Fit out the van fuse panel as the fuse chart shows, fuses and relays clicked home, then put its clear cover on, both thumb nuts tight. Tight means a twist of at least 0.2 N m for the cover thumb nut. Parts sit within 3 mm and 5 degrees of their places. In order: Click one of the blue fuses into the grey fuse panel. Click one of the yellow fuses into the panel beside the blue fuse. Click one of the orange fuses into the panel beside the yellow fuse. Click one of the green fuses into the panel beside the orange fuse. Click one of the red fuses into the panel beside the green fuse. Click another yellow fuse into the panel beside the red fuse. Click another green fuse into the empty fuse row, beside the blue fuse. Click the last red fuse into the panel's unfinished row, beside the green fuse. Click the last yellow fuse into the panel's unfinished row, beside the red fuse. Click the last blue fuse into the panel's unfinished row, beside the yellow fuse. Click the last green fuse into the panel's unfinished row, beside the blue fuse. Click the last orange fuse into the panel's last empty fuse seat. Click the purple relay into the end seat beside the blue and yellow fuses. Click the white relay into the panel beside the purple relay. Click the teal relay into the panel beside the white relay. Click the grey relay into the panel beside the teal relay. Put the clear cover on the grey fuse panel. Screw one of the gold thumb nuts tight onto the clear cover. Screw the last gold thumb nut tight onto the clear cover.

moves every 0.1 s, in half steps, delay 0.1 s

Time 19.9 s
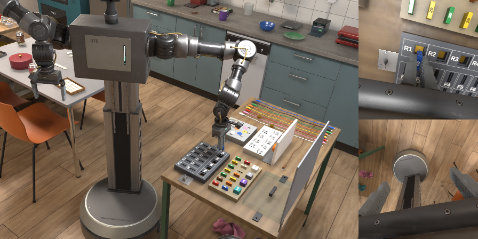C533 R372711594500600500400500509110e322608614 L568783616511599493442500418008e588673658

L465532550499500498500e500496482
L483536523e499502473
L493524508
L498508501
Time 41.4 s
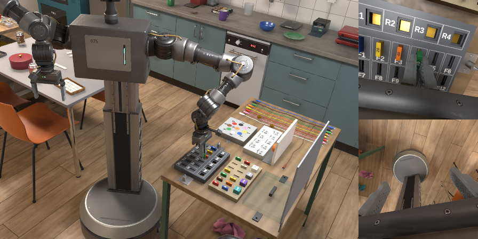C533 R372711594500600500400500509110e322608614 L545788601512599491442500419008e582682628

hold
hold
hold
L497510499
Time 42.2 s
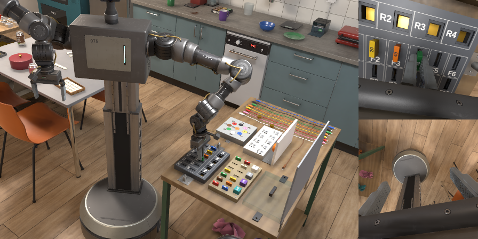C533 R372711594500600500400500509110e322608614 L544792601511599493442500419008e581684626

L503510496516500521500
L501518497511500517500
L501526497
L500528500
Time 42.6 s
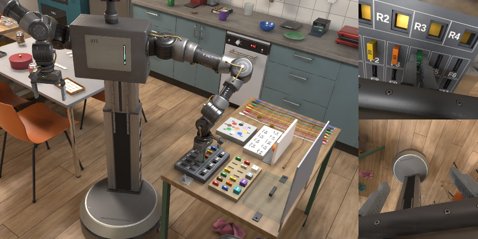C533 R372711594500600500400500509110e322608614 L545794601500600500442500418008e582683628

L500532500500500500500
hold
L500532500
hold
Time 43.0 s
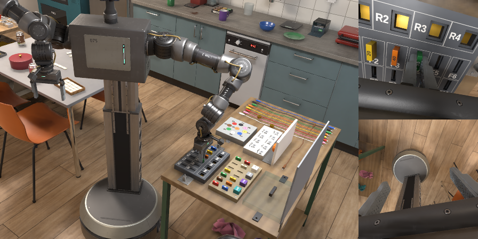C533 R371711595500600500400500509110e322608614 L545795600500600500442500418008e582684627

hold
hold
L500514500
L500506500501500502514
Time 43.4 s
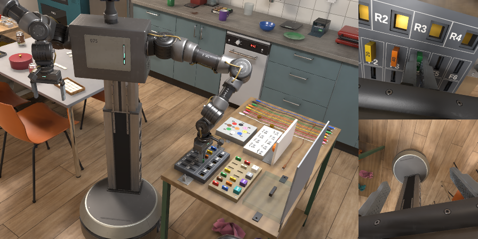C533 R371711595500600500400500509110e322608614 L545795600500600500442500418008e582684627

L500504500
hold
L498500501500500500500
L498492501
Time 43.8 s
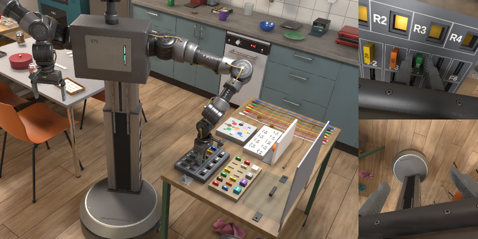C533 R372711594500600500400500509110e322608614 L545796600499600501442500418022e582684627

L500470496
L505448484
L519452450
L531470413
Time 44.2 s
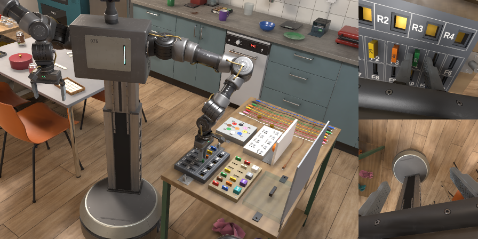C533 R372711594500600500400500509110e322608614 L546788597499600500442500418022e583681629

L539490389
L541496381
L540502382e466502432
L538504387
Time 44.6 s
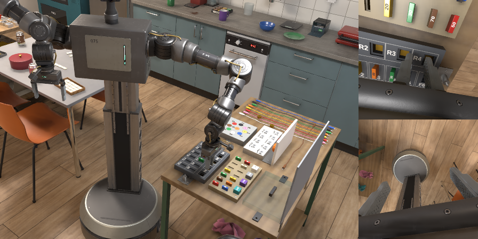C533 R372711594500600500400500509110e322608614 L553787578499600500442500418022e580681622

L531516409
L522526439
L513524468
L505512488
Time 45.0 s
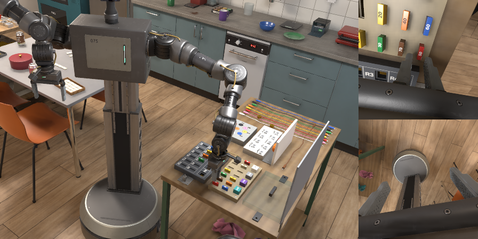C533 R372711594500600500400500509110e322608614 L559791561499600501442500418022e572684608

hold
hold
hold
hold
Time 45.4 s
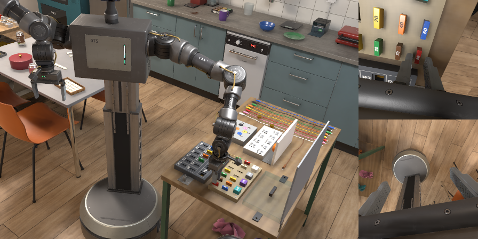C533 R372711594500600500400500509110e322608614 L559791561499600500442500418022e572684608

L500514500
L500526500499502498500
L501530502
L500522500
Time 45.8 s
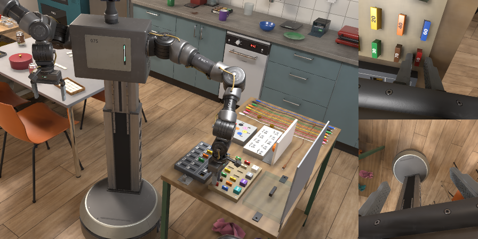C533 R372711594500600500400500509110e322608614 L559795561500600500441500419022e571686607

L501512502
hold
hold
L500500500500500500478
hold
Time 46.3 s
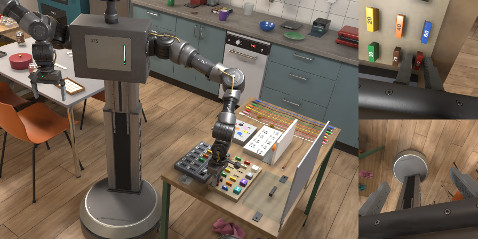C533 R372711594500600500400500509110e322608614 L559796561500600500442500419022e571687607

hold
hold
hold
hold
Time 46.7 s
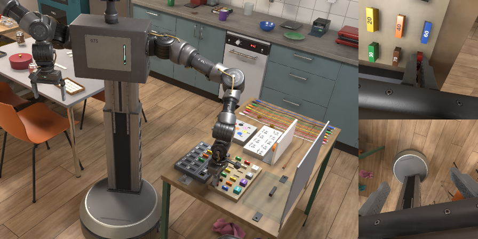C533 R372711594500600500400500509110e322608614 L559796561500600500442500419008e570687607

L500496500
L500476500
L497452504
L487434518499500498500
L476436540497500495500
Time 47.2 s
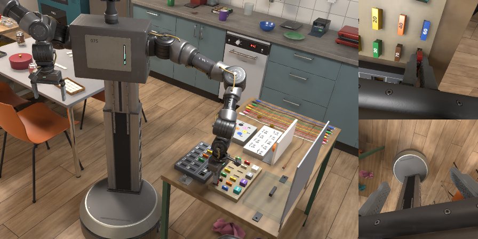C533 R372711594500600500400500509110e322608614 L558789562501600500442500419008e573683610

L463456562494500492500
L452480580494500492500
L445496588493500490500
L444500586493500490500
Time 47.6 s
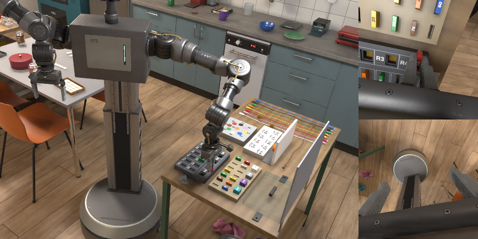C533 R372711594500600500400500509110e322608614 L551783574506600496442500419008e577681617

L444504586495500491500e504504507
L447510584496500493500e499508498
L462524561
L477538537499500498500
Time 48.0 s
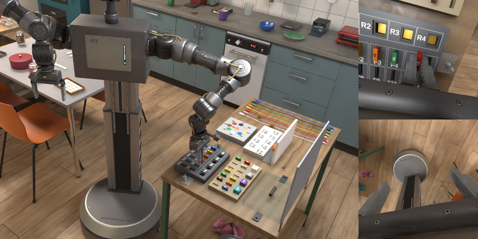C533 R372711594500600500400500509110e322608614 L540785591512599492441500419008e578682619

L491532514
hold
L500502500
hold
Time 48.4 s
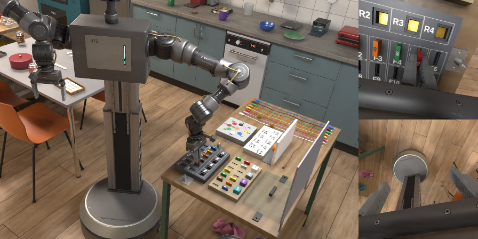C533 R372711594500600500400500509110e322608614 L539789593512599492442500419008e577685618

hold
hold
L498510501500498500500
L497520499
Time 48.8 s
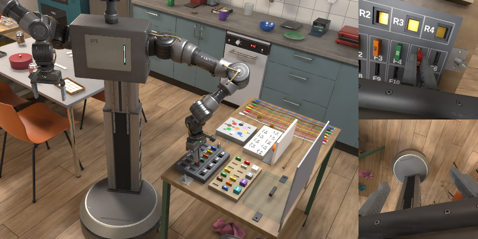C533 R372711594500600500400500509110e322608614 L539789593512599492442500419008e577685618

L496520500502498504500
L497510499504500507500
L500506500510500515500
L504510498515500519500
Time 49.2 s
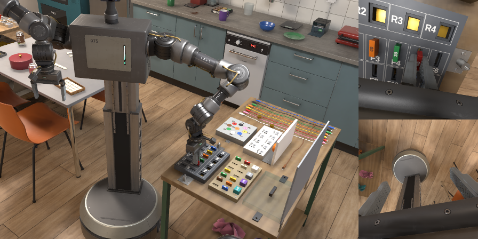C533 R372711594500600500400500509110e322608614 L538792593508600495442500418008e577686618

L504518498511500517500
L502526499
L502528499501500502500
L500532500
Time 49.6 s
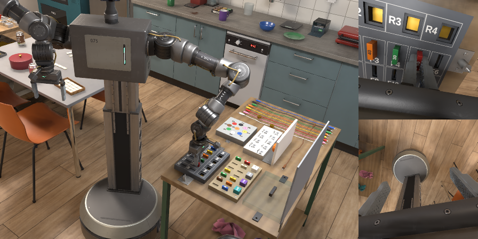C533 R371711595500600500400500509110e322608614 L539794592500600500442500418008e578685620

L500534500
hold
hold
L500532500
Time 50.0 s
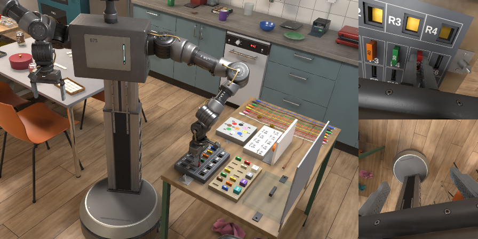C533 R371711595500600500400500509110e322608614 L539795592500600500442500418008e578686619

hold
L500518500
L500510500
L500504500501500502514
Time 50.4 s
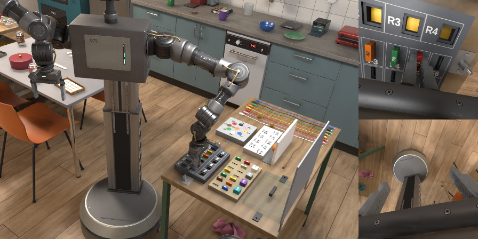C533 R371711595500600500400500509110e322608614 L539795592500600500442500418008e578686619

hold
hold
hold
L500484500
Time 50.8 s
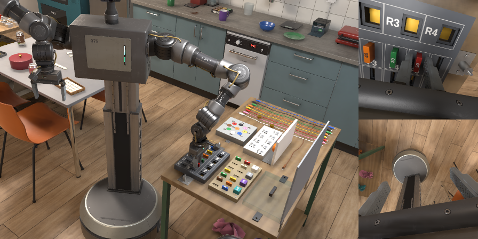C533 R372711594500600500400500509110e322608614 L539796592500600500442500418022e578686619

L502460499
L522448486
L554458469
L582478454
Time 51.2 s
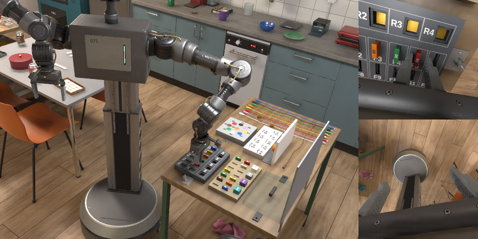C533 R372711594500600500400500509110e322608614 L543788590500600500442500418022e580682623

L595492448
L599498443e502486499
L600500445e498490492
L599500443499500498500
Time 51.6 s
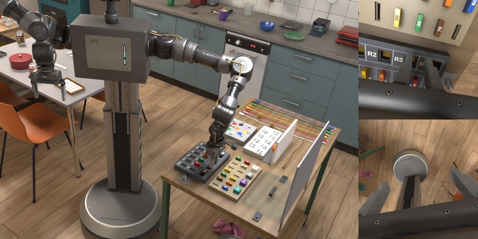C533 R372711594500600500400500509110e322608614 L562787580499600500442500418022e581680624

L596500447
L584508454
L563524465
L537528480
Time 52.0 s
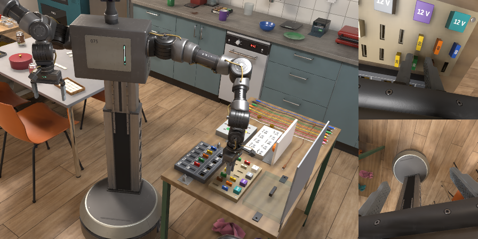C533 R372711594500600500400500509110e322608614 L578788571499600500442500418022e579681619

L515518490
hold
hold
hold
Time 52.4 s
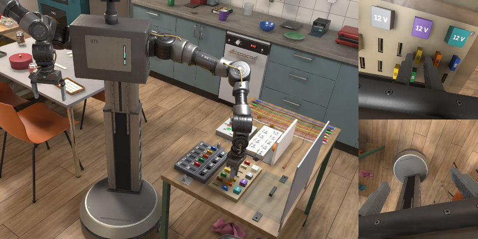C533 R372711594500600500400500509110e322608614 L580791570500600500442500418022e578683618

L500514500
L502528499
L500532500
L500524500
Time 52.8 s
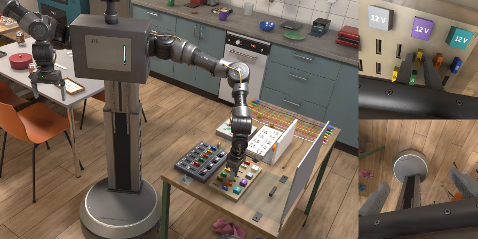C533 R372711594500600500400500509110e322608614 L580795570500600500442500418022e577685616

hold
L498504501
hold
L500500500500502500478
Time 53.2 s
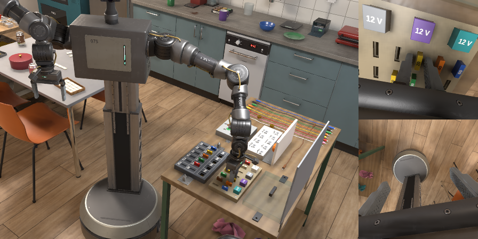C533 R372711594500600500400500509110e322608614 L580796570500600500442500418022e576686616

hold
L500500500500500500500
hold
L500486500
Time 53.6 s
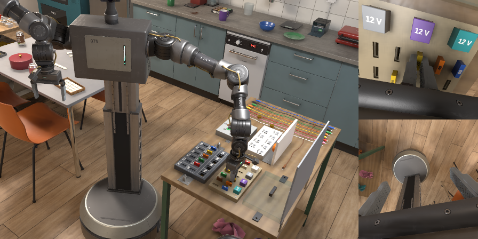C533 R372711594500600500400500509110e322608614 L580796570500600500442500419008e576686616

L500462500
L488440504
L466432513499500498500
L438446524497500495500
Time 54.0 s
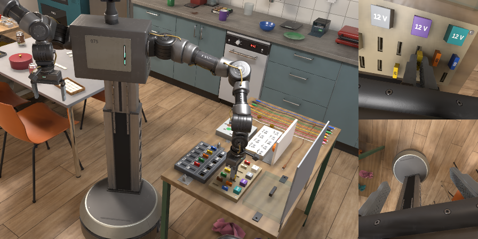C533 R372711594500600500400500509110e322608614 L578787570500600500442500418008e579681620

L414470530495500494500
L402490533494500492500
L397498532494500492500e495500491
L398502533495500491500e492502480
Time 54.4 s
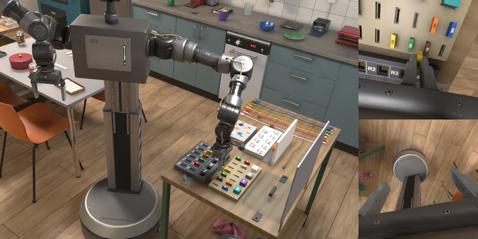C533 R372711594500600500400500509110e322608614 L563783575505600496442500418008e581679624

L398502533495500494500e483508468
L397504536495500494500e478512458
L398504533495500494500e469518446
L416516529497500495500
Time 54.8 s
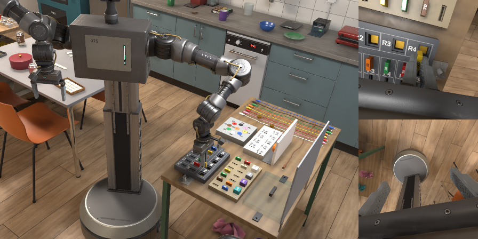C533 R372711594500600500400500509110e322608614 L543783582510599492442499418008e578680618

L442532519
L472536510
L488524504
hold
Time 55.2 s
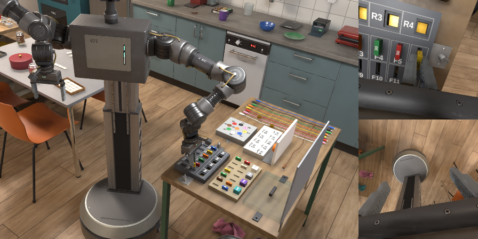C533 R372711594500600500400500509110e322608614 L533789585512599492442500418008e572686609

hold
hold
L500498500
hold
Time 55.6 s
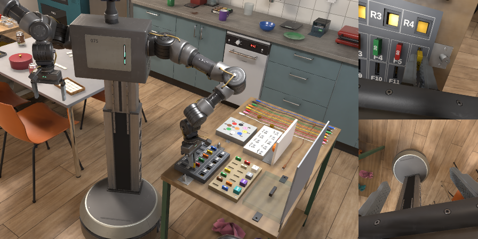C533 R372711594500600500400500509110e322608614 L533789585512599491442500418008e572686609

L502506499
L501516497
L499518498501502502500
L496512500503502505500
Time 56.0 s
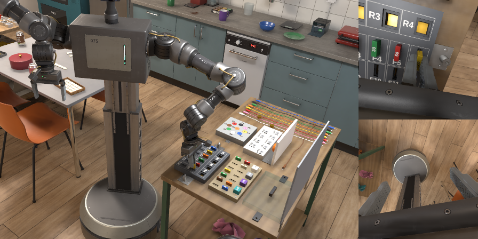C533 R372711594500600500400500509110e322608614 L533791584512599492442500419008e572687609

L498508501508500511500
L502508499515500519500
L503514496515500519500
L503522496
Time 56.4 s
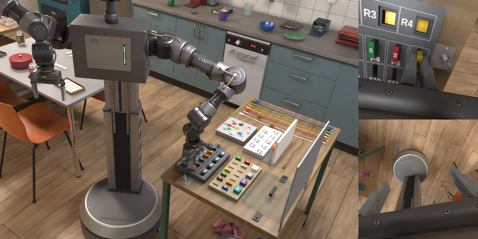C533 R372711594500600500400500509110e322608614 L533793584502600499442500419008e573687611

L501526497502500504500
L502528499
L502530499
hold
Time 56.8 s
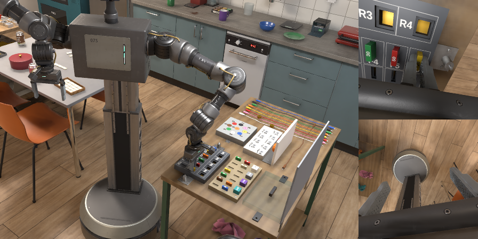C533 R371711595500600500400500509110e322608614 L533795584500600500442500419008e573688611

hold
hold
L502514499
L502506499500500500514
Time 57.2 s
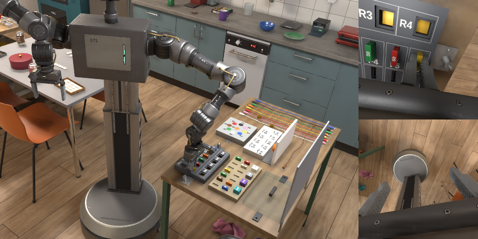C533 R371711595500600500400500509110e322608614 L533795584500600500442500419008e573688611

L502504499
hold
L500502500
L498494501
